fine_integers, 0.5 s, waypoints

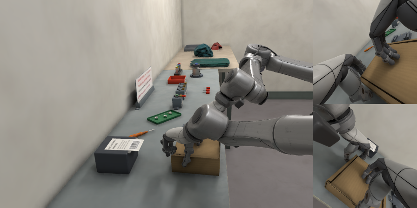R 642 60 79, -3 0 -100, 100 9 -3, 63, tips 9 -6 133, 26 78 135, 5 69 133, -11 78 131. L 731 142 55, 14 -14 -98, -83 53 -19, 53, tips 13 -16 134, 26 -85 135, 7 -86 135, -11 -43 71. Base. Camera 577 870 509, 27 -91 -33, -96 -26 -7
64244,5955,7917,-21045,-23038,259,6316,938,-593,13345,2557,7819,13537,499,6867,13273,-1128,7807,13120,73084,14234,5453,-14678,26955,-2939,5343,1284,-1564,13406,2570,-8504,13537,677,-8552,13519,-1104,-4313,7145,0,0,0

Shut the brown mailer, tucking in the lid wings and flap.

63705,5476,9889,-20923,-23008,545,5970,977,-532,13289,2363,7212,13493,507,6887,13280,-1130,7799,13096,73490,15063,8159,-14643,26992,-2931,4132,1401,-2365,13407,2571,-8402,13537,676,-7781,13519,-1106,-4313,7154,-21,1,2
